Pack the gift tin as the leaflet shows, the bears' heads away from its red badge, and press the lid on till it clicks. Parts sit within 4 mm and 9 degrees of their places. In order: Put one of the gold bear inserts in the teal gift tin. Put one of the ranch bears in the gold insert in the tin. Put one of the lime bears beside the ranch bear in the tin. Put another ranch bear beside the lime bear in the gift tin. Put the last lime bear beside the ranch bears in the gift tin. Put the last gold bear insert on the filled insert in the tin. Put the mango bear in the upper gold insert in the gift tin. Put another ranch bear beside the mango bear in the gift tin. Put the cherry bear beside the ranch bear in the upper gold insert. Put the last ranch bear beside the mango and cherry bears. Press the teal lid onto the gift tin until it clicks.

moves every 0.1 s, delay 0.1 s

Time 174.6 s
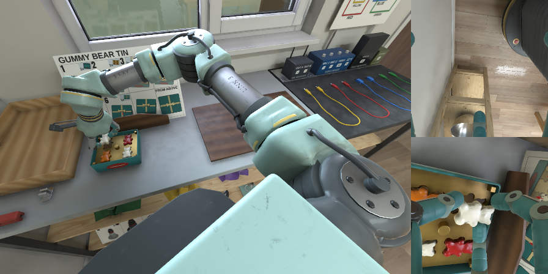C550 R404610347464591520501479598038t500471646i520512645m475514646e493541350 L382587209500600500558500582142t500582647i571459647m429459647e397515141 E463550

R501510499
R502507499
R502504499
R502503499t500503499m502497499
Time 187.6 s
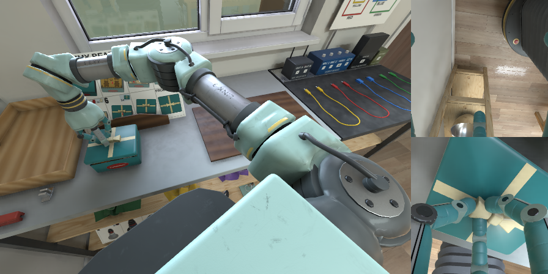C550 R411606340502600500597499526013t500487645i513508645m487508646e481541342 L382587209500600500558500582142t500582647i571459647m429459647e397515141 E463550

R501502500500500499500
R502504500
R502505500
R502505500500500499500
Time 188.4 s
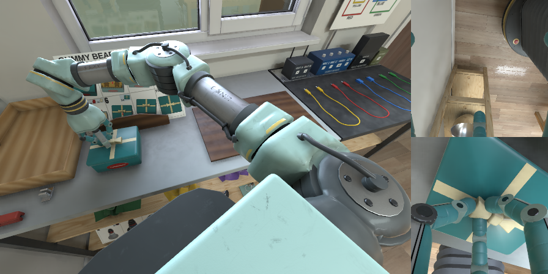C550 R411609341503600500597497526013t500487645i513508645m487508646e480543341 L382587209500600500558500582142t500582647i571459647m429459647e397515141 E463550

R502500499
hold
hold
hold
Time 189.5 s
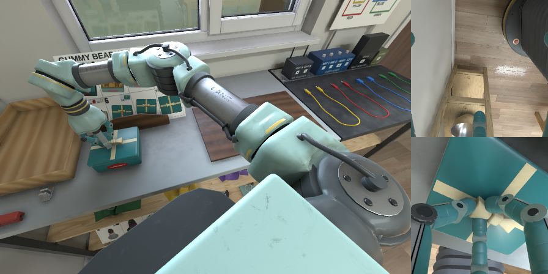C550 R411610341503600500597497526013t500487645i513508645m487508646e480543341 L382587209500600500558500582142t500582647i571459647m429459647e397515141 E463550

R502502500
R502505500
R502507500
R502507500
R502507500
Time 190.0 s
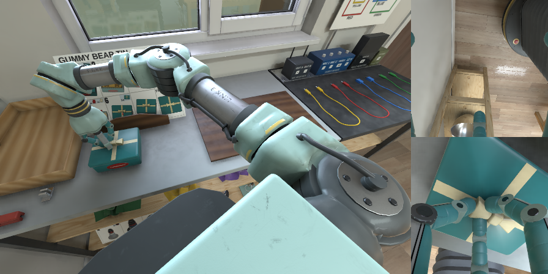C550 R411611341503600500597497526013t500487645i513508645m487508645e480545342 L382587209500600500558500582142t500582647i571459647m429459647e397515141 E463550

R503509500
R503509500
R503510500
hold
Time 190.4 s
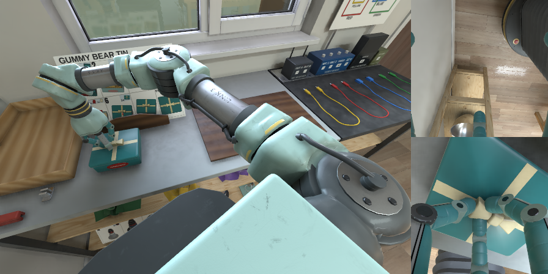C550 R411612341503600500597497526013t500487645i513508645m487508645e480545342 L382587210500600500558500582142t500582647i571459647m429459647e396515142 E463550

R502510500t500519489i475485482m525485482
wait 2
R502504500500500500500t500514492i480489487m520489487
R502507500t500505498i493496497m507496497
R503508500t500499500i501500500m499500500
Rt500498500i502501500m499501500
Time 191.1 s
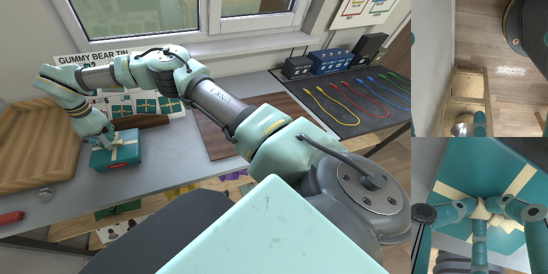C550 R411612341502600500597498525014t500487645i513508645m486508645e480545342 L382587210500600500558500582142t500582647i571459647m429459647e396515142 E463550

R503508500t500496500i502501500m498501500
Rt500496501i503502501m497502501
Rt500496501
R502506500t500495502i504502502m496502502
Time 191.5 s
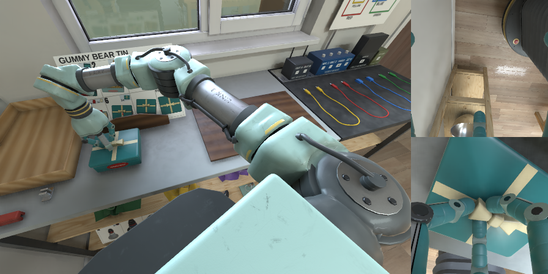C550 R411612341502600500597498525017t500485643i515508644m485508644e480545342 L382587210500600500558500582142t500582647i571459647m429459647e396515142 E463550

R502503500
R502499500500500499500t500494502i505503502m495503502
R502493500
R502487500t500494502i505503502m496503502
R502479499t500497502i502502501
R503473498i500500501m500500501
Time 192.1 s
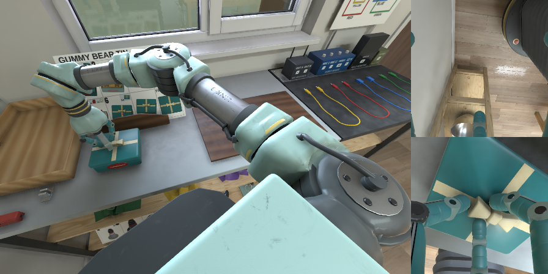C550 R412609341503600500597497525028t500478645i519511646m481511646e481543341 L382587209500600500558500582142t500582647i571459647m429459647e397515141 E463550

R507467493
R512462487t500499500i500500501
R515459483m499500500
R515460483i501500500
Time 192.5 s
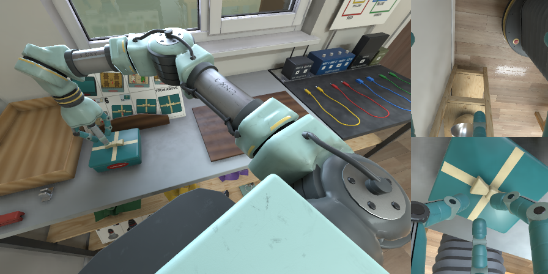C550 R414598338503600500597497525028t500478646i519511647m481511647e483535343 L383587209500600500558500582142t500582647i571459647m429459647e397515141 E463550

R513465485
R511472488
R508483492
hold
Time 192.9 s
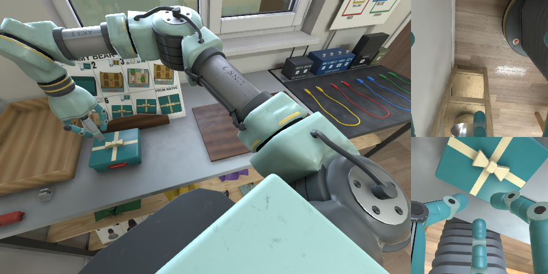C550 R417588334503600500597497525030t500477646i520511647m480511647e486528343 L382587209500600500558500582142t500582647i571459647m429459647e397515141 E463550

hold
hold
Rt500500501
hold
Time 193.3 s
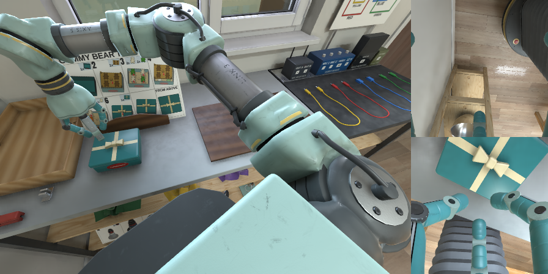C550 R418587333503600500597497525030t500477646i520511647m480511647e486528343 L382587209500600500558500582142t500582647i571459647m429459647e397515141 E463550

hold
hold
hold
hold
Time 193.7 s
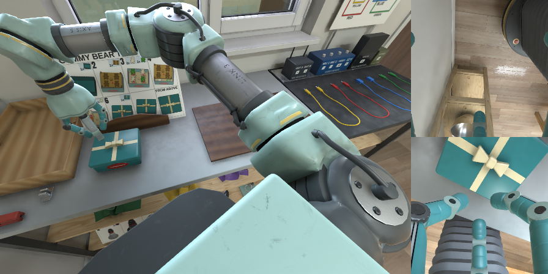C550 R418587333503600500597497525030t500477647i520511647m480511647e486528343 L382587209500600500558500582142t500582647i571459647m429459647e397515141 E463550

done
